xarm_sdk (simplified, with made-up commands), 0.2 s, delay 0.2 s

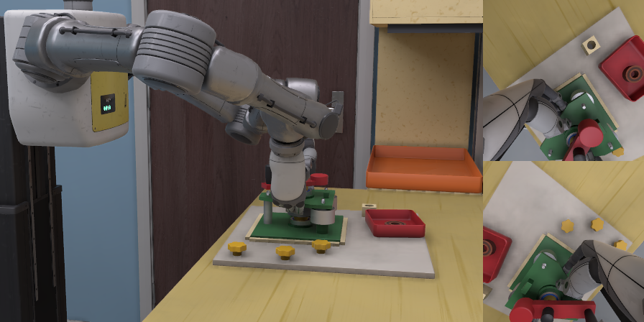R 549 -61 86, 2 85 -53, -3 -53 -85, 0, tips 17 42 133, 18 63 135, 7 49 68, -11 47 60. L 549 37 86, 4 -85 -53, 3 -53 85, 5, tips 17 -41 134, 26 -63 136, 6 -62 136, -11 -46 61. Base. Camera 675 -1395 411, -18 97 -18, 98 18 0
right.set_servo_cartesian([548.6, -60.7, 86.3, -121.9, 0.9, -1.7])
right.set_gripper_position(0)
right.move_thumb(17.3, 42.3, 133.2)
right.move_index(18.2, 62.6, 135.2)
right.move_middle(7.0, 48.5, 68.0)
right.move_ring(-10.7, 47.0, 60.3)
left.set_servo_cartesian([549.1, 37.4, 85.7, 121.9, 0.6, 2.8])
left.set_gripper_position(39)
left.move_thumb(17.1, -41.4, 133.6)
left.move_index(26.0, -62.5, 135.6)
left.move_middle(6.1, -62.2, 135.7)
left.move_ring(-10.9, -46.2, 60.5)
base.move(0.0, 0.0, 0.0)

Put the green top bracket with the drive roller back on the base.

right.set_servo_cartesian([548.6, -61.2, 85.4, -122.3, 0.4, -1.2])
right.move_thumb(17.2, 43.1, 132.8)
right.move_index(18.3, 60.9, 134.7)
right.move_middle(7.0, 48.1, 68.4)
right.move_ring(-10.7, 46.4, 60.4)
left.set_servo_cartesian([547.9, 37.8, 83.9, 121.8, 0.6, 3.0])
left.set_gripper_position(0)
left.move_thumb(16.5, -42.6, 133.2)
left.move_index(25.5, -61.9, 135.1)
left.move_middle(5.9, -61.0, 134.6)
left.move_ring(-10.8, -45.4, 61.0)
base.move(0.2, 0.1, 0.0)
